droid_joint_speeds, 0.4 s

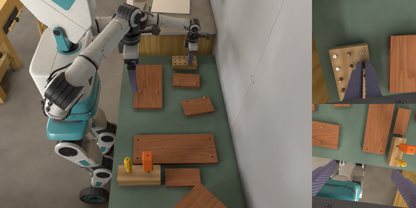R joints 155 31 -114 94 -36 101 -123, 342 -148 457, 0 0 -100, 0 -100 0, 128. L joints 85 24 -103 26 -78 80 2, 637 359 57, 0 0 -100, 0 -100 0, 6. Torso joints 369. Base. Camera 420 -864 1180, 0 62 -78, 100 -1 -1

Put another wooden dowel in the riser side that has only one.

[0.00, 0.00, 0.00, 0.00, 0.00, 0.00, 0.00, 0.00, 0.16, 0.09, -0.01, 0.29, -0.03, 0.10, 0.19, 1.00, 0.000, 0.000, 0.000, 0.000]
